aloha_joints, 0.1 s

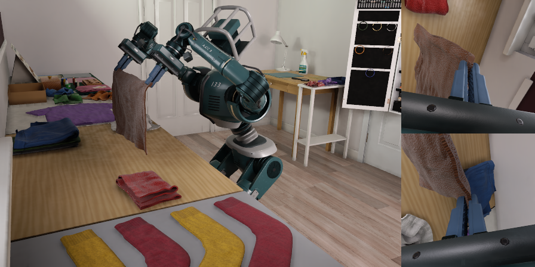R joints 129 33 -87 101 88 -92 -22, 491 -114 1129, 67 0 -74, 74 0 67, 5. L joints 121 52 -77 106 84 -98 -37, 485 242 1128, 66 3 -75, 75 1 66, 4. Torso joints 243. Base. Camera 911 1398 1337, -45 -84 -30, -88 47 1
[2.116, 0.909, -1.335, 1.852, 1.473, -1.716, -0.642, 0.04, 2.247, 0.582, -1.514, 1.765, 1.529, -1.607, -0.392, 0.04, 0.243, 0.000, 0.000, 0.000]

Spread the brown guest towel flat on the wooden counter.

[2.139, 0.871, -1.362, 1.855, 1.478, -1.708, -0.598, 0.00, 2.245, 0.630, -1.510, 1.785, 1.529, -1.609, -0.419, 0.06, 0.243, 0.001, 0.015, 0.000]
